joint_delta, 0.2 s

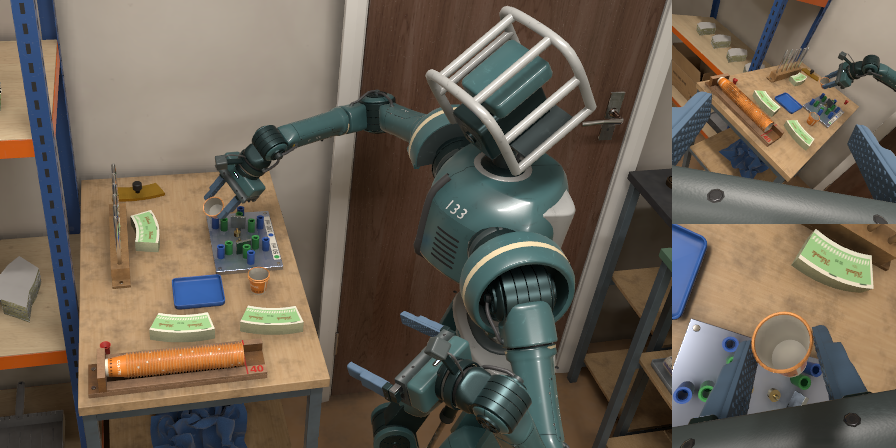R joints 42 69 -46 108 -129 68 -4, 521 -386 139, 55 -9 -83, 52 -74 42, 45. L joints -8 44 65 128 -57 88 -13, 297 339 395, 60 -77 -20, -75 -63 20, 110. Torso joints 452. Base. Camera 554 1231 1287, -15 -79 -59, -99 14 7

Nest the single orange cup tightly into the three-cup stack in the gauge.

R530464483529504551438499 B500500500
